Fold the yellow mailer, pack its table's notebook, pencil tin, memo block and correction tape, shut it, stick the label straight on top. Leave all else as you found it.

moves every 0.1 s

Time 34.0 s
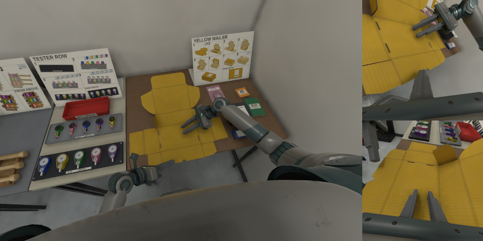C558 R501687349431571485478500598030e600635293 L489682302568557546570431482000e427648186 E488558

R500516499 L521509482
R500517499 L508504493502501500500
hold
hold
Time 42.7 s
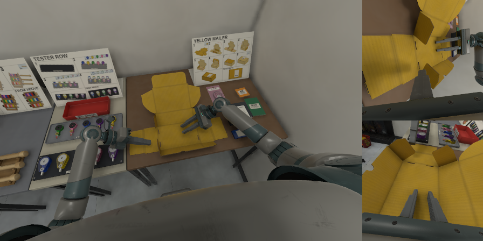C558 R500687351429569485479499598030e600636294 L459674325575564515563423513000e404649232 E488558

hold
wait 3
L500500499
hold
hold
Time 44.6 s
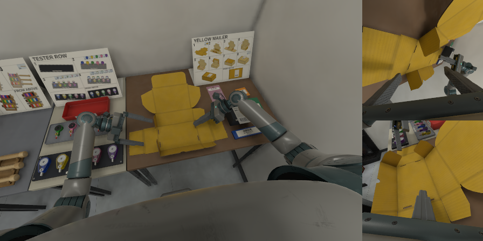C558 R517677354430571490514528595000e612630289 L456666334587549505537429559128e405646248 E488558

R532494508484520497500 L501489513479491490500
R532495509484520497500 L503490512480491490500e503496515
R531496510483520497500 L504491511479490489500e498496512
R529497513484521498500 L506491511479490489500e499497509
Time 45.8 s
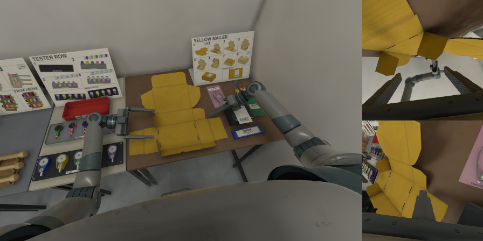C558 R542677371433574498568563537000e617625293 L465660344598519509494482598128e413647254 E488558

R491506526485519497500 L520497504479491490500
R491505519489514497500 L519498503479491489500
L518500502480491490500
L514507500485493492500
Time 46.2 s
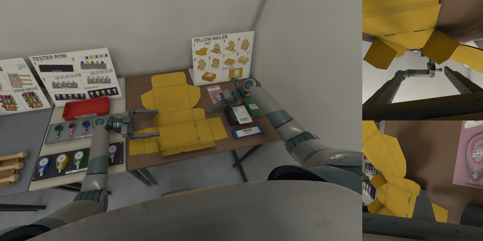C558 R539679378435576498575564516000e612625298 L471659346598511516484506598128e419649251 E488558

R499499500 L510514496
L507515490
L504511485
L503507480501499500500
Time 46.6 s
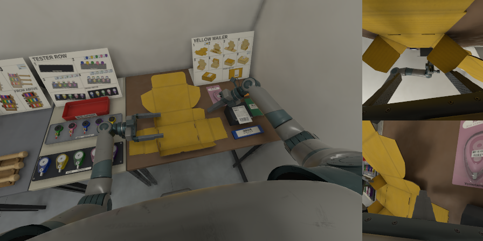C558 R539679379435576499575564515000e611625299 L474662344598508518481513597128e422651248 E488558

L503507477
L504508476
L504509477500500500500
L502513483505501501500
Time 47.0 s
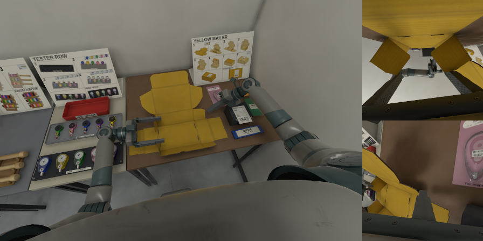C558 R539679379435576499575564515000e611625300 L475663338598508520479510597128e423652242 E488558

L501517490510501502500
L498516502509501502500
L497513510
L497512511
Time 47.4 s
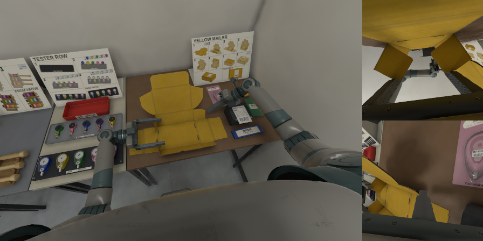C558 R539679379435576499575564516000e611625300 L475665338598507520480501598128e424652242 E488558

hold
hold
hold
hold
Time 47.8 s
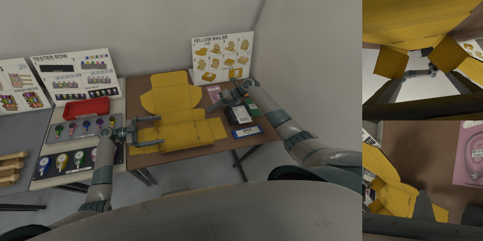C558 R539679379435576499575564516000e611625300 L475665341598508520480498598127e423652244 E488558

hold
L500513496498500501460
L500513496498500501460
L500511497497500500468
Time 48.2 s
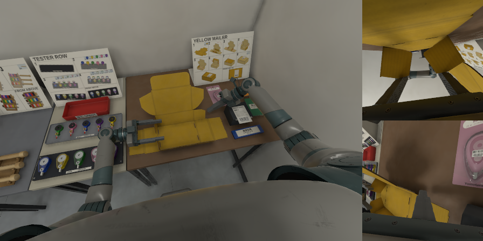C558 R539679379435576499575564516000e611625300 L475666340598508520480498598087e423652243 E488558

hold
hold
hold
L499507500
L499508500
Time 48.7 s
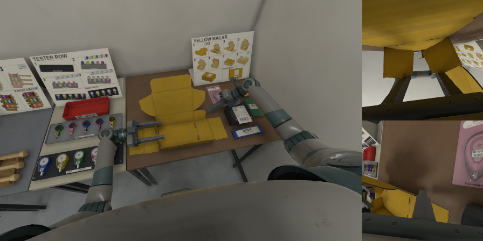C558 R539679379435576499575564516000e611625300 L475667340598508520480499598073e423652243 E488558

L499511500
L499513500
L499515500
hold
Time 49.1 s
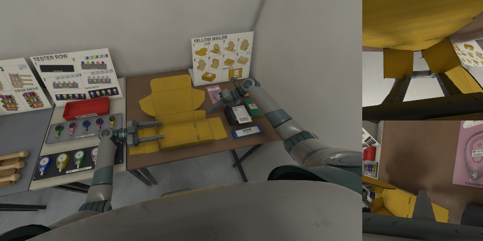C558 R539679380435576499575564516000e611625301 L475667341598508520480497598072e423652244 E488558

hold
hold
L499515500496500500462
hold
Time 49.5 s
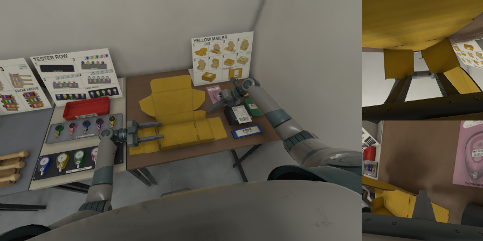C558 R539679380435576499575564516000e611625301 L475667341598508520480497598066e423652245 E488558

L499515500
L500507500
L500508498
L499510498
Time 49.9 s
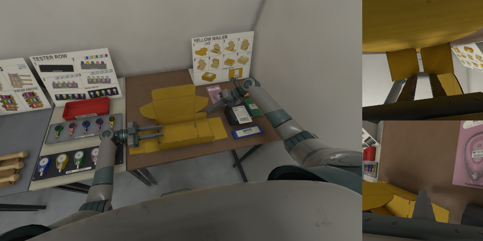C558 R539679379435576499575564516000e611625300 L475670340598508520480500598033e424652244 E488558

L499510498
hold
hold
hold
R484500493500501500500
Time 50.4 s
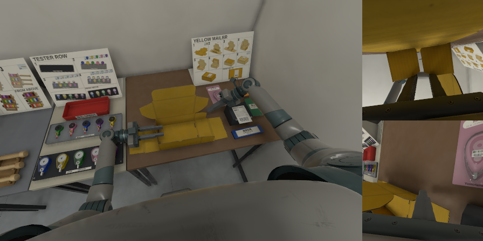C558 R539679379435576499575564515000e611625300 L475670340598508520480500598032e423652244 E488558

R471500485
R469500474500501502500
R477499465500501503500
R485499459501502505500
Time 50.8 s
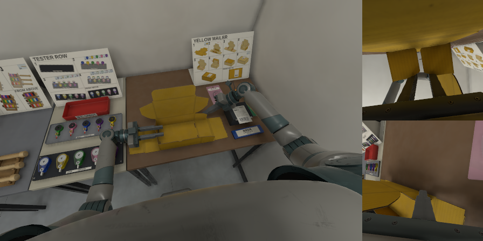C558 R531679372434575500574565515000e611628296 L475670340598508520480500598032e424652244 E488558

R487499457502504506500
R481499460505507509500
R474499465508509511500
R466498474509511512500
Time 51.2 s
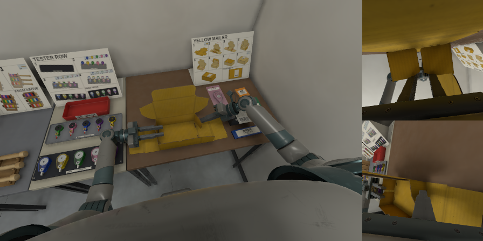C558 R525679360428569509569571513000e614632281 L475670340598508520480500598032e423652244 E488558

R461498483510513512500
R459498496510512510500e472526462
R459499505509511506500
R463499515
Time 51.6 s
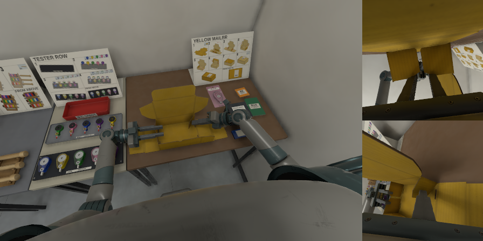C558 R513679358424560525564576512000e608640269 L475670341598508520480500598032e423652245 E488558

R468500519
R478500517
R490500508
R508499494
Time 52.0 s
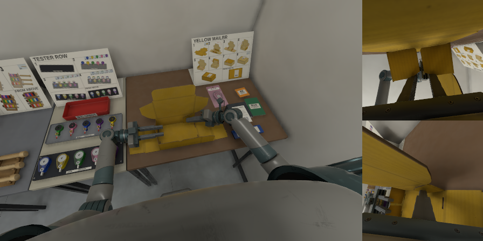C558 R507679362424559527564576512000e601643271 L475670341598508520480500598032e424652245 E488558

R524498483499499500500
R539499481496495498500
R548500485492491495500
R556499491491488493500
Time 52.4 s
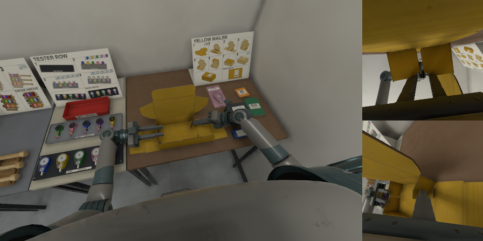C558 R516679358424561523564575512000e610639269 L475670341598508520480500598032e424652245 E488558

R560497491490487491500
R563495482490488491500
R562493471490489491500
R557495458490490492500
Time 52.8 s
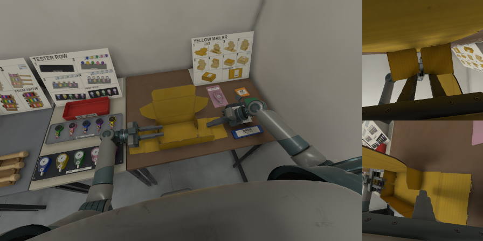C558 R538677352429570505570570513000e623629274 L475670340598508520480500598032e423652244 E488558

R548498447491490492500e538470482
R533503438491490492500
R519506435491490493500
R508506450493493495500
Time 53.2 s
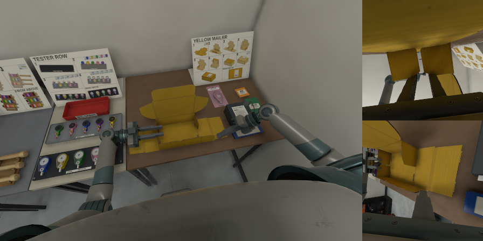C558 R548678336435575493574566514000e634620268 L474670341598508520480500598032e423652245 E488558

R502504470
R500501487498498498500
hold
hold
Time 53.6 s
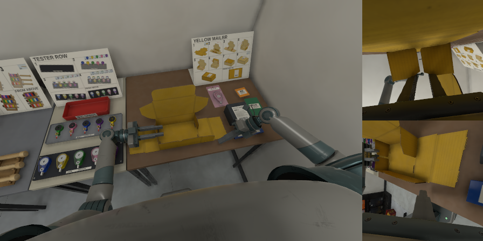C558 R549679329437577488575564514000e636618265 L475670341598508520480500598032e423652245 E488558

hold
hold
hold
R498500501
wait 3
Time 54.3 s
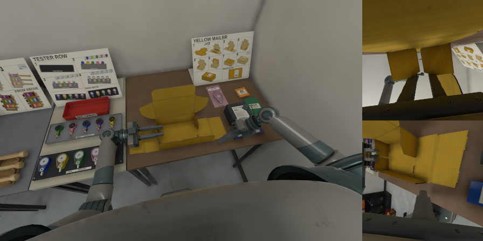C558 R549679329437577488575564514000e636618266 L474670341598508520480500598032e423652245 E488558

R499500500
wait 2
R482500501
R467500504
R461499514500500502500
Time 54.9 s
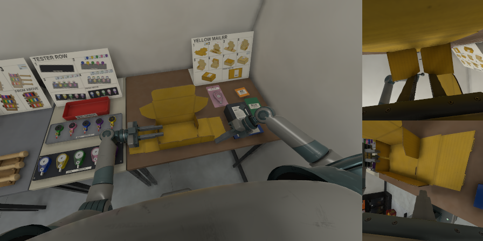C558 R543679329437577488575564514000e634620267 L474670341598508520480500598032e423652245 E488558

R466500524500500503500
R472500532499500504500
R473500534499500505500
R468499531499500507500
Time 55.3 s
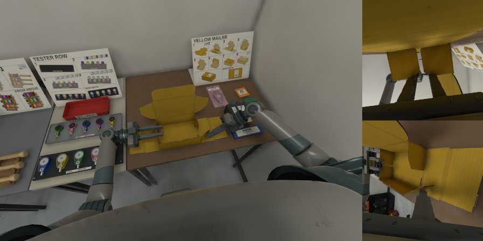C558 R534679338434574487572568514000e625626275 L474670341598508520480500598032e423652245 E488558

R463499524499500508500
R459499513499500510500
R458499502498500510500
R460498490e477518494
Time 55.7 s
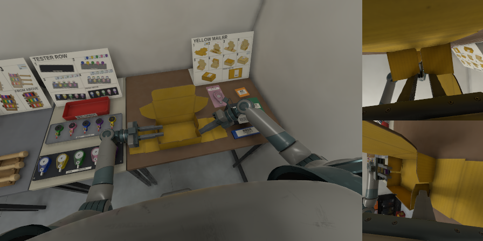C558 R522679342427566485565575513000e616631280 L475670341598508520480500598032e423652244 E488558

R463498482e482515489
R470499474500501502500
R477499472
R485500478
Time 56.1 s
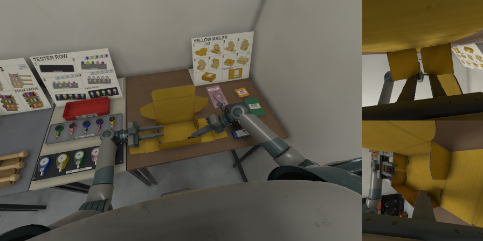C558 R513679335425564485563576512000e612636276 L475670341598508520480500598032e424652245 E488558

R493499489
R504500508
R515500522 L500509499500500501500
R528500530500499498500
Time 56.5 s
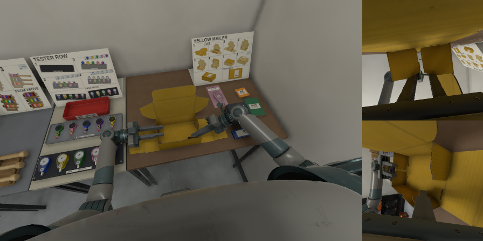C558 R514679336425564486563577512000e612636276 L475670341598508520480500598032e424652245 E488558

R539500529501500496500
R545499522503500492500
R548498514505501489500 L499509498
R546497510508502485500
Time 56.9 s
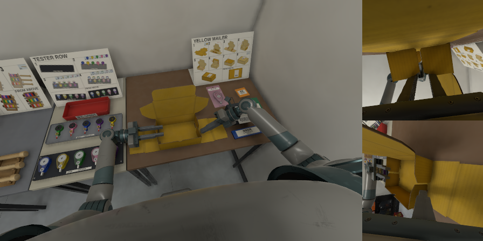C558 R528679344430571488569571514000e618631280 L475670341598508520480499598032e423652245 E488558

R543496508510503482500
R540494509512504480500
R538494509513504479500
R538495510514504479500
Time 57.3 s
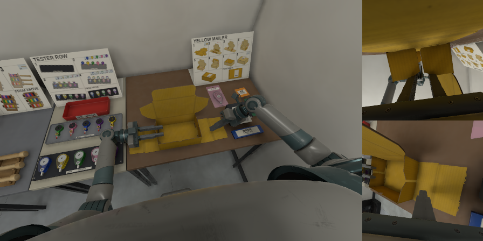C558 R541678347446584500583553519000e626624279 L475670341598508520480499598032e423652245 E488558

R537497510514504479500
R537499511514504479500
R537501512514504479500
R536503514514504479500
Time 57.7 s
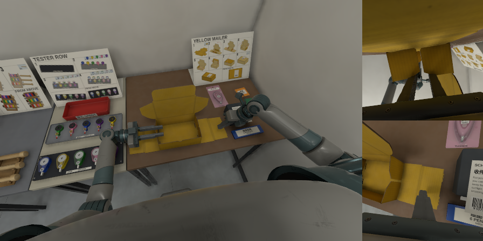C558 R553678351467593516593530522000e632619278 L474670341598508520480499598032e423652245 E488558

R536504515514504479500
R536506515513505479500
R534506514513504480500
R524504510510503485500
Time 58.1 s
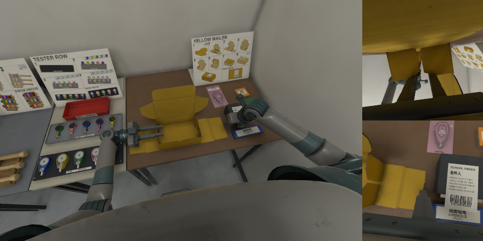C558 R564680355488595530598506520000e633618277 L475670341598508520480499598032e423652245 E488558

R513502506
hold
R501500501
hold
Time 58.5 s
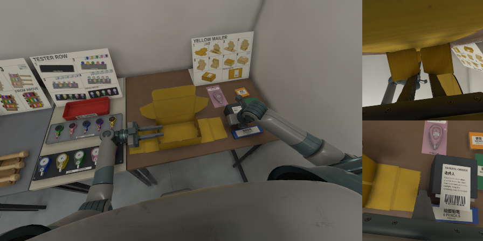C558 R566680357493594534598500519000e633619276 L475670341598508520480499598032e423652245 E488558

hold
R502511499
R503522499
R502527499
R499524499
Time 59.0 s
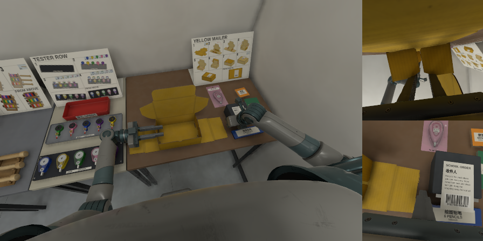C558 R567685357493594534598500519000e632620275 L474670341598508520480499598032e423652245 E488558

R496515499500501499500
R493507498
R490502498
R489499498500500500500
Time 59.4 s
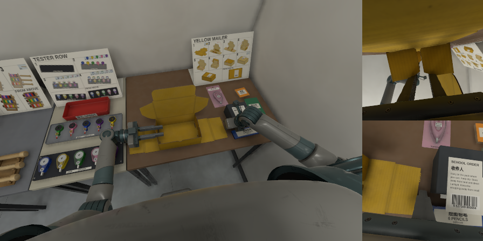C558 R566689356494594534598500519000e630622274 L474670341598508520480499598032e423652245 E488558

R491495498
R493489499
R493484498
R491480498 L500509498
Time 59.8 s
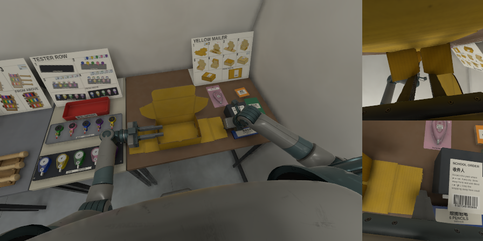C558 R564687356495594534598499518000e629623275 L474670341598508520480499598032e423652245 E488558

R489478498
R486478497
R484479497
R483481497
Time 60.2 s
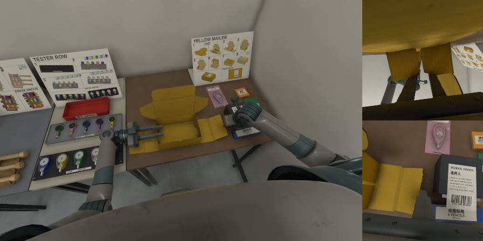C558 R562680355495594534598498518000e628622277 L474670341598508520480499598032e423652245 E488558

R481482497
R481484496
R480487496
R481489496
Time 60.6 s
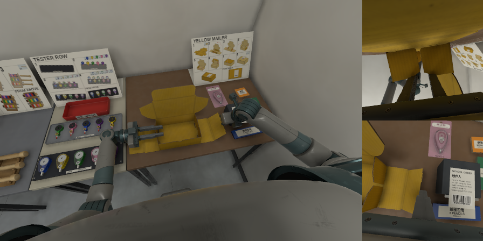C558 R558675355495594534598498518000e626623280 L474670341598508520480499598032e423652245 E488558

R484494497
R489497498
hold
hold
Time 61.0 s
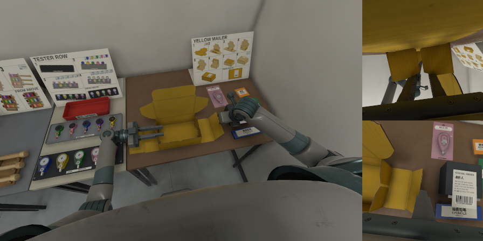C558 R555672354495594534598499519000e625624282 L475670341598508520480499598032e423652245 E488558

hold
R490510508499500507540
R485519516497500513540 L499509498
R484528519497500516536
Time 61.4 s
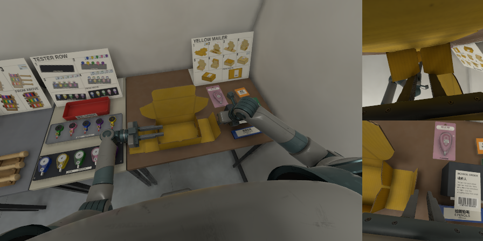C558 R553674356490594532598504519039e624625281 L475670341598508520480499598032e423652245 E488558

R487531517498500514500
R491529513499500509500
R494526510500500506500
R495517508500500505500
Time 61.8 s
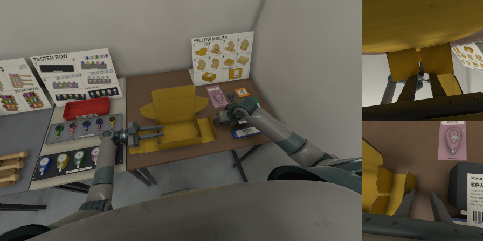C558 R550683361478593530597517519045e623627279 L474670341598508520480499598032e423652245 E488558

R495507506501501507500
R492493504503501511500
R488482504505502514500
R482473503506503516500
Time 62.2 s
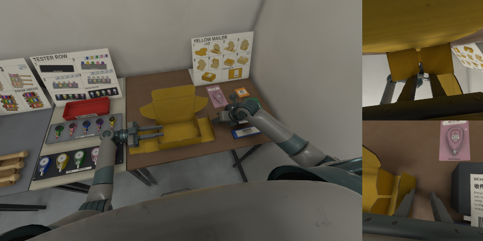C558 R549684362470590532595526518045e624626277 L474670341598508520480499598032e423652245 E488558

R475469503507504517500
R468469502507504517500
R462471502507504516500
R457476500508504514500
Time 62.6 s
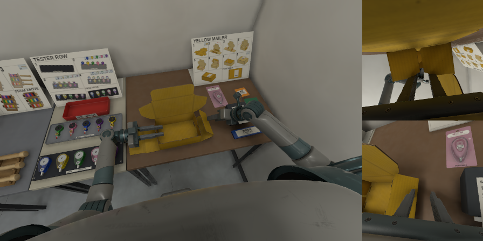C558 R541675363456581539590541517045e624628272 L474670341598508521479499598032e423652245 E488558

R455481499509505511500
R455486499511506506500
R456491500512506500500
R456497501513506493500
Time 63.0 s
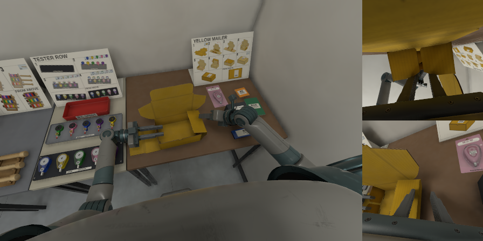C558 R529670362451573548586547517045e616636267 L474670341598508521479499598032e423652245 E488558

R457501501514506487500
R465503502516506482500
R474503502516505480500
R484503501516504479500
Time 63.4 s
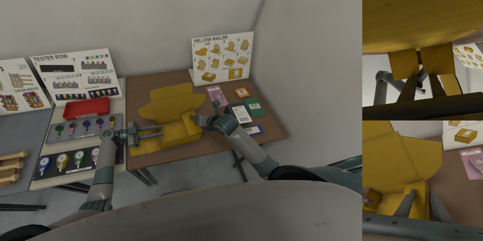C558 R517670362463570561592534518045e599646263 L475670341598508520480499598032e424652245 E488558

R491504501515503479500
R495510501515503480500
R497515502514502482500
R499520502511501487500
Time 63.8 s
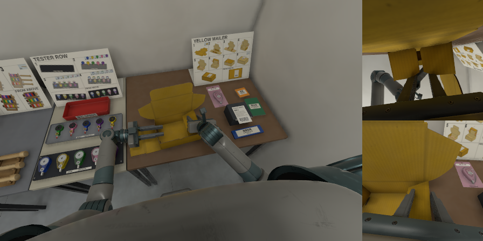C558 R514672363481564574598508519045e588650259 L475670341598508520480499598032e424652245 E488558

R502521502509500493500
R510519503507500497500
R516516504
R516511503503500500500
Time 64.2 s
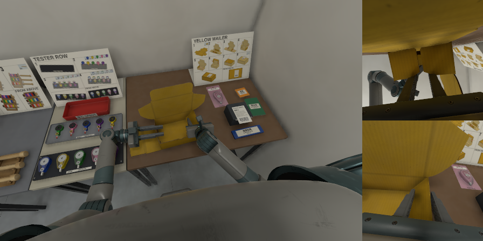C558 R516678364485559580598500519045e588650254 L475670341598508520480499598032e424652245 E488558

hold
hold
hold
hold
